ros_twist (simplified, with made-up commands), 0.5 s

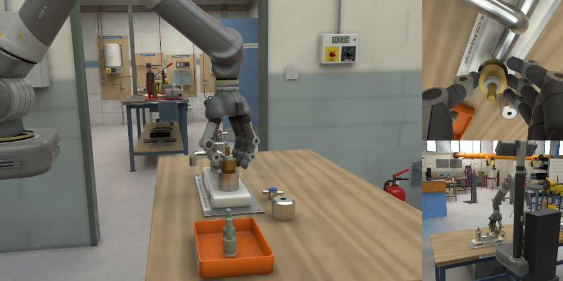R 598 -130 120, 0 0 -100, 97 22 0, 38, tips 0 -31 176, 30 31 178, 0 30 179, -30 31 178. Camera 304 -1018 349, 27 95 -19, 96 -28 -3

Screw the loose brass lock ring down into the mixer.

twist: {linear: {x: 0.001, y: 0.000, z: 0.000}, angular: {x: 0.01, y: -0.01, z: -2.08}}
gripper: {position: 0.024}
thumb: {thumb_x: 0.000, thumb_y: -0.024, thumb_z: 0.007}
index: {index_x: 0.000, index_y: 0.000, index_z: 0.000}
middle: {middle_x: 0.000, middle_y: 0.012, middle_z: 0.006}
ring: {ring_x: 0.000, ring_y: 0.000, ring_z: 0.000}
